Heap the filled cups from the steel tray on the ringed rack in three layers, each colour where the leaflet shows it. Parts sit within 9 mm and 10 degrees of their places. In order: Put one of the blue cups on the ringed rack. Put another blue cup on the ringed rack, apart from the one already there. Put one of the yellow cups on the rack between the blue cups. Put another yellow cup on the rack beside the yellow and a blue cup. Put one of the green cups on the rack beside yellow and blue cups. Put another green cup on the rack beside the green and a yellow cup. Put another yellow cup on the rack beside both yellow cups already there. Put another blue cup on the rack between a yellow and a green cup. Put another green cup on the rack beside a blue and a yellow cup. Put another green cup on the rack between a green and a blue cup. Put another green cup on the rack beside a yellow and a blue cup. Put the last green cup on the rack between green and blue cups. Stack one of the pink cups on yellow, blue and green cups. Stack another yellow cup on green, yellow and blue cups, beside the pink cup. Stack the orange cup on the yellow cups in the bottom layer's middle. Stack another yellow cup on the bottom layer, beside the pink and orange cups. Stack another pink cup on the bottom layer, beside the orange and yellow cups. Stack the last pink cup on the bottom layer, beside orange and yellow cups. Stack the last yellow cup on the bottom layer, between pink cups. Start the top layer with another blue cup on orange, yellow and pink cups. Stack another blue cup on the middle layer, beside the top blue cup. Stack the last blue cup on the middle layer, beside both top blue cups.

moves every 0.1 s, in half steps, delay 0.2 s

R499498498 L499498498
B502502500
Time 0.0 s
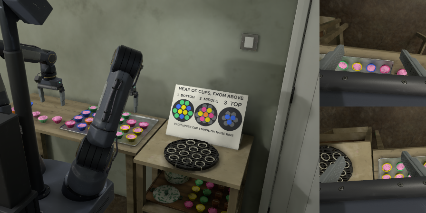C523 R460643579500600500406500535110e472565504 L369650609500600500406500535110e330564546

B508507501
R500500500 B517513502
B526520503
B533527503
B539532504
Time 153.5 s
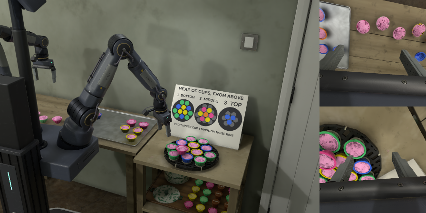C523 R507691615515599509449500586075e458571585 L334650690500600500405500530110e298564626

R421508582502490501500
R422510583502490501500
R423514582500492500500
R426516579500494500500
R433520571501494498500
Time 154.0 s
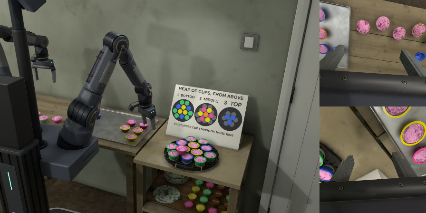C523 R485694640514599510441500581075e450571600 L334650690500600500405500530110e298564626

R444524558503494500500
R460528540502496501500
R476528524
R488518511
hold
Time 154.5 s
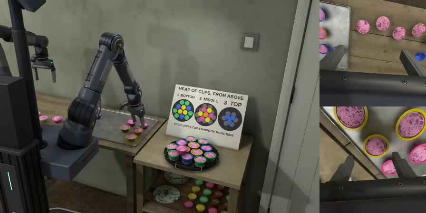C523 R472701653514598511438500578075e444575614 L334650690500600500405500530110e298564626

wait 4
R501498498
hold
R501500498
hold
hold
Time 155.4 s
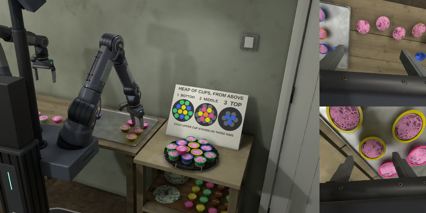C523 R472702654513598511438500578075e444576615 L334650690500600500405500530110e298564626

R500498497
R500510497
R498532496
R500544497
R498538499
R498522499
hold
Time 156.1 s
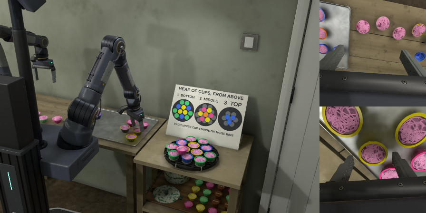C523 R472708654513599511438500578075e446579619 L334650690500600500405500530110e298564626

hold
R498498499500500500481
hold
hold
hold
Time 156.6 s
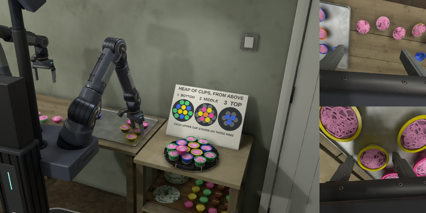C523 R471711654513598511438500578072e447581621 L334650690500600500405500530110e298564626

hold
hold
R501482498
R504464498
R511444491500498500500
R524434479500496500500
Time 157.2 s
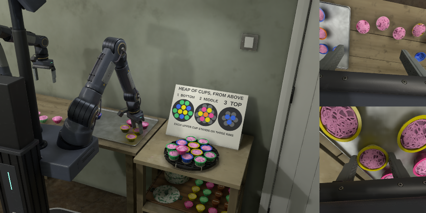C523 R472710654513599511438500578059e446580620 L334650690500600500405500530110e298564626

R547434459500492500500
R567448442500490500500
R579462434500490500500
R585474430500488500500
R584482428500488500500
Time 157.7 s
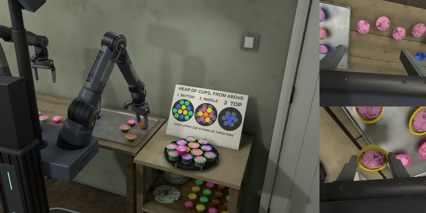C523 R483694644513598512433500574059e452571598 L334650690500600500405500530110e298564626

R586484426498488499500
R589486426498486499500
R586488429500486500500
R586488426501488498500
R583490429501490498500
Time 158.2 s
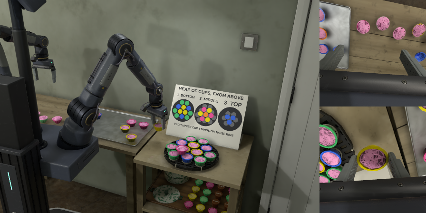C523 R506689625511599513425500566059e460573585 L334650690500600500405500530110e298564626

R574498437500492500500
R564506445498492499500
R545514460
R528516474
R511512488
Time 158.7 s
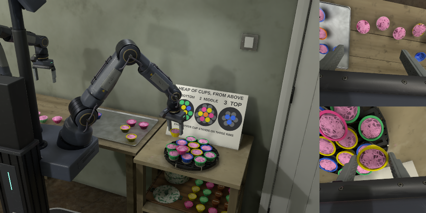C523 R526689609510599514419500559059e468577580 L334650690500600500405500530110e298564626

hold
R498498499
hold
R498498499502498501500
hold
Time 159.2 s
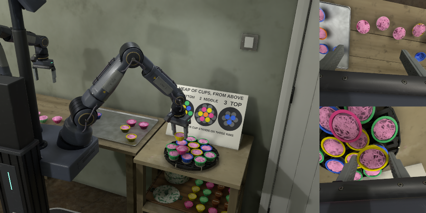C523 R529691607511598514419501559059e470579580 L334650690500600500405500530110e298564626

R497510497500500500500
R496530499
R496542499
R497538497
R497526497
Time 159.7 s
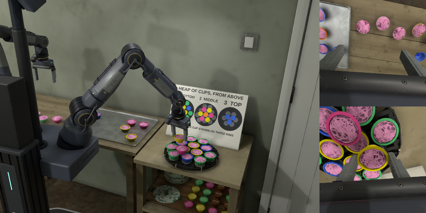C523 R529697607510599514419500559059e472581581 L334650690500600500405500530110e298564626

R498514499
R500506500500500500511
R498502499
hold
hold
hold
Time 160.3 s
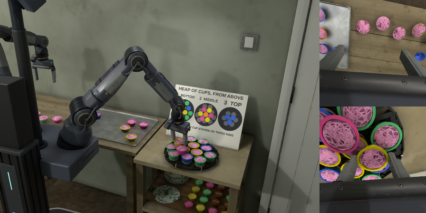C523 R529701606510598514419500559059e475583582 L334650690500600500405500530110e298564626

hold
hold
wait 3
R497496500
hold
hold
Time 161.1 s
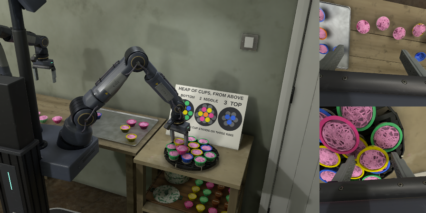C523 R528701607510599514419500559070e475584582 L334650690500600500405500530110e298564626

hold
R498482499
R496464499500500500508
R485448505500498500500
R467444516
R441456534500496500500
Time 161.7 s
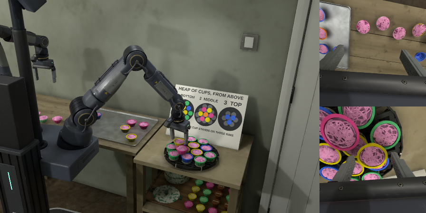C523 R528698607510599514419500559070e473582581 L334650690500600500405500530110e298564626

R418474548500494500500
R406490553500492500500
R403498553500492500500
R402502555500492500500
R404504555500492500500
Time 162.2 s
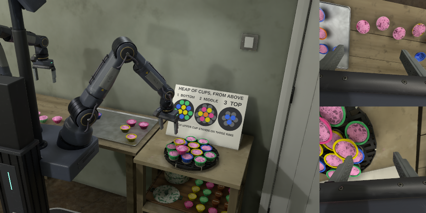C523 R509689618510599514416500554078e460572581 L334650690500600500405500530110e298564626

R406504553502490501500
R404504555502490501500
R404504555500490500500
R405506555500488500500
R404506555500488500500
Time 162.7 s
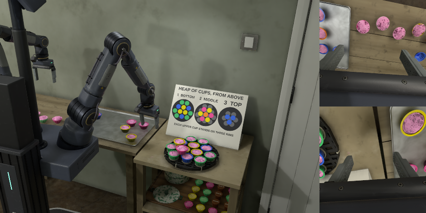C523 R484690632508598515412500547078e453569586 L334650690500600500405500530110e298564626

R403506553502488501500
R402504555502488501500
R406504553500488500500
R407504555500488500500
R404506555502488501500
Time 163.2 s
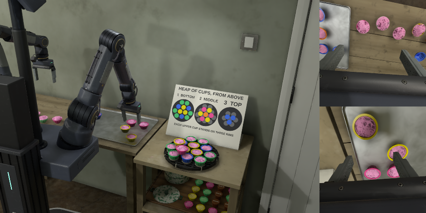C523 R461692646507598516408500538078e447568595 L334650690500600500405500530110e298564626

R404504555502490501500
R405504555502490501500
R406504553500490500500
R406506553500490500500
R404506555502490501500
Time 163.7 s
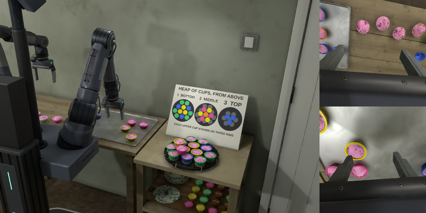C523 R436693661505598517404500529078e435569609 L334650690500600500405500530110e298564626

R404506555502490501500
R407508552500492500500
R407512552500492500500
R417518547
R432522539502496501500
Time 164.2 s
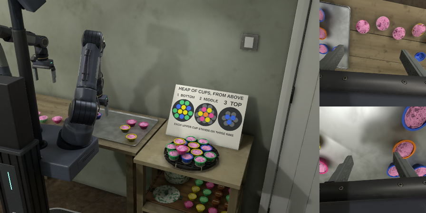C523 R409696677504599517402501520078e417575623 L333650690500600500405500530110e298564626

R456524526502496501500
R474524515
R489516506
hold
hold
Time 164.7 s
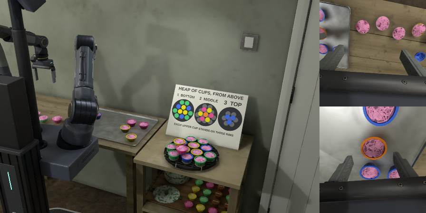C523 R395701685503598517401500517078e409581630 L333650690500600500405500530110e298564626

hold
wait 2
R503498497
hold
R503498497
hold
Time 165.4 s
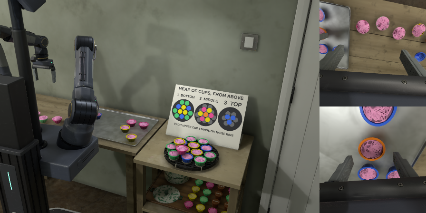C523 R395702685503598517401500517078e409582631 L333650690500600500405500530110e298564626

hold
R503522500
R503542500
R503546500
R501530498
R501514498
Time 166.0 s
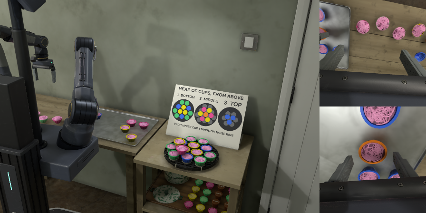C523 R395707685503598517401500517078e408584633 L333650690500600500405500530110e298564626

hold
hold
R500500497500500500478
hold
hold
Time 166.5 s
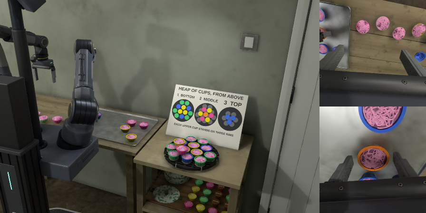C523 R396711685503598517401500517078e407587635 L333650690500600500405500530110e298564626

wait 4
R501498498500500500497
hold
hold
R498480499
R501460498
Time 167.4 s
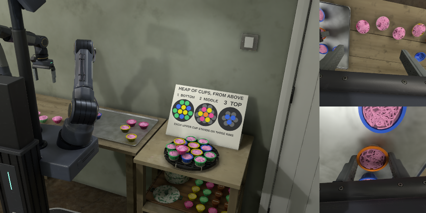C523 R396711685503599517401500517059e407587635 L333650690500600500405500530110e298564626

R514442491502502501500
R530436481502506501500
R556440466500510500500
R578452454500512500500
R595468445500514500500
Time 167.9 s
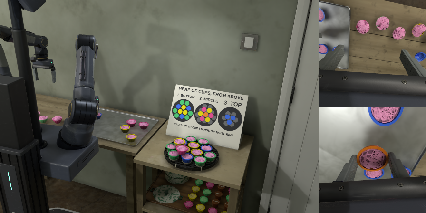C523 R399699683503598518402500520059e411580629 L333650690500600500405500530110e298564626

R601482442498516499500
R598490442498518499500
R598492442500518500500
R599494441500520500500
R602494441500522500500
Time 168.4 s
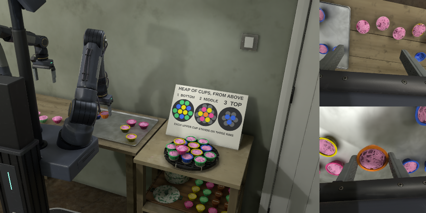C523 R424693669506598517406500533059e425571616 L333650690500600500405500530110e298564626

R599494441500522500500
R597492444500522500500
R597492444498524499500
R598494442498524499500
R599494441500524500500
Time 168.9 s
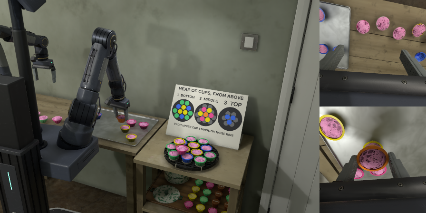C523 R451691654508598516414499551059e438568604 L334650690500600500405500530110e298564626

R599494441500526500500
R598492442498526499500
R597492444498524499500
R598494442500522500500
R599494441501524498500
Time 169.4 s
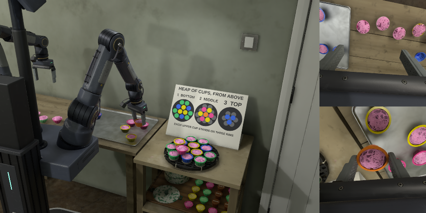C523 R480689637512599512430500571059e449568592 L334650690500600500405500530110e298564626

R595492442501524498500
R598492442498522499500
R597494444498520499500
R595494442500520500500
R595494442500520500500
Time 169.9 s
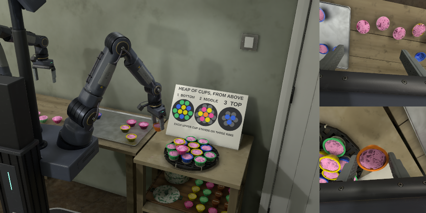C523 R506688622514599509446500584059e457571587 L334650690500600500405500530110e298564626

R598492442501518498500
R598496442500516497500
R595498442498514499500
R586504447500512500500
R574510455500508500500
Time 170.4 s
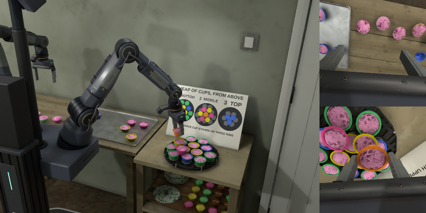C523 R532687607516599507460500592059e467577586 L334650690500600500405500530110e298564626

R552516468501506498500
R530518481
R514512491500502497500
hold
hold
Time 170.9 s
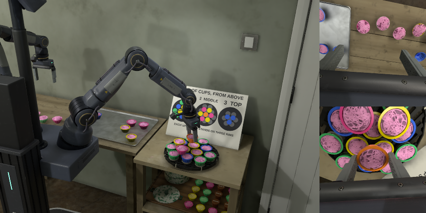C523 R545691600516599507464499593059e474584586 L334650690500600500405500530110e298564626

hold
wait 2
R497496500
R494496500
hold
hold
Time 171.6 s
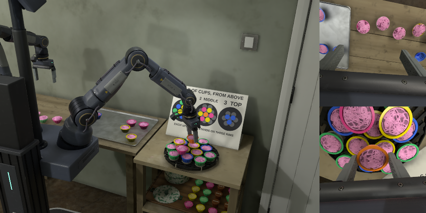C523 R545691600517598506465500593059e475584586 L334650690500600500405500530110e298564626

hold
R497520497
R498542496
R498546496
R498532499
R497518500500500500500
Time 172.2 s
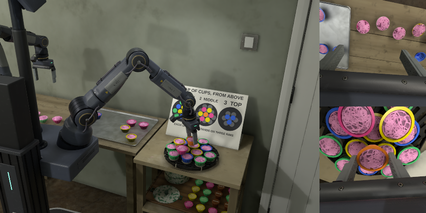C523 R544697600516598506464500593059e477588587 L334650690500600500405500530110e298564626

R497510500500500500511
R498504499
hold
hold
hold
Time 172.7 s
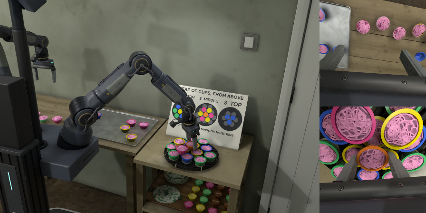C523 R544701600516598506465500594061e479589588 L334650690500600500405500530110e298564626

hold
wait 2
R498480499
R497462500500500500508
R484446510500498500500
R466444521
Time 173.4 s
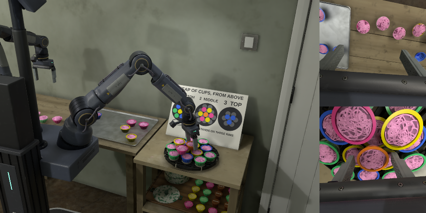C523 R545699600516598506465500593070e477587587 L334650690500600500405500530110e298564626

R440456538500494500500
R419476554500492503500
R409492561500490503500
R405500563499490502500
R406504562497488503500
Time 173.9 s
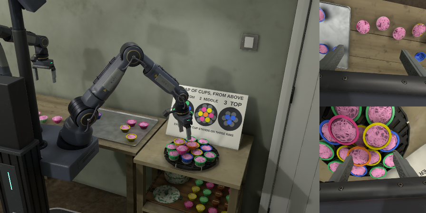C523 R531689609515599507460499592078e466577588 L334650690500600500405500530110e298564626

R406506562499488504500
R406506562499486504500
R406506562499486502500
R408506560499486502500
R406508562499486504500
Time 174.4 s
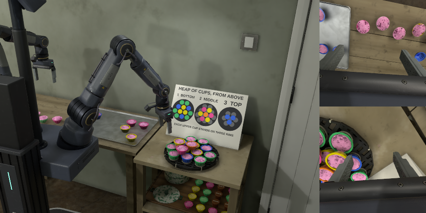C523 R506691626512599507450500586078e457572593 L334650690500600500405500530110e298564626

R405508563499486504500
R406508562497486503500
R409506561497486503500
R406508562500488503500
R406510562500488503500
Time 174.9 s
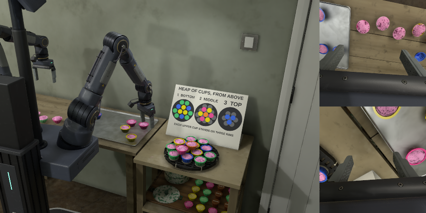C523 R484693641509599507440500580078e451571600 L334650690500600500405500530110e298564626

R408514560499490502500
R420518555499492502500
R434524546499494502500
R455526530502496501500
R470526519502496501500
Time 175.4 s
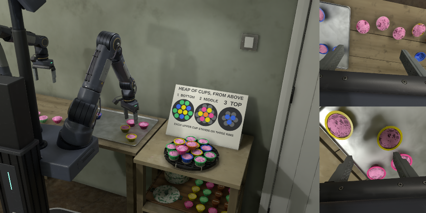C523 R459697659507600506432501574078e439574615 L334650690500600500405500530110e298564626

R486516507
hold
hold
hold
hold
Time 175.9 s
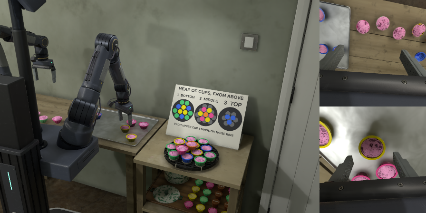C523 R453702663506600506431500572078e438576620 L334650690500600500405500530110e298564626

hold
R503500497
hold
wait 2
R500522500
R500544500
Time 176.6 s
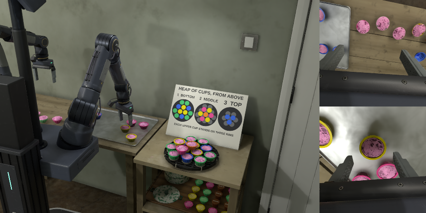C523 R453702662506600506431500572078e438576619 L334650690500600500405500530110e298564626

R498546499
R498530499
R500514497
hold
hold
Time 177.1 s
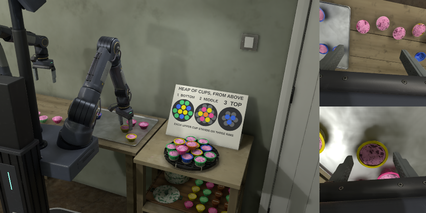C523 R453710662506600506431500572078e439581626 L334650690500600500405500530110e298564626

R498498499500500500478
hold
hold
hold
hold
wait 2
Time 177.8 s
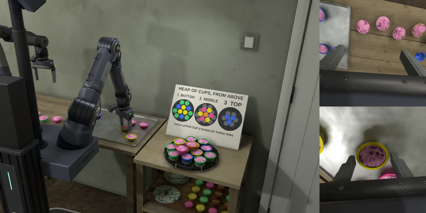C523 R453711663506600506431500572059e439582626 L334650690500600500405500530110e298564626

hold
R501482498
R504464495500502500500
R512444489500506500500
R525434477500510500500
R549438456500516500500
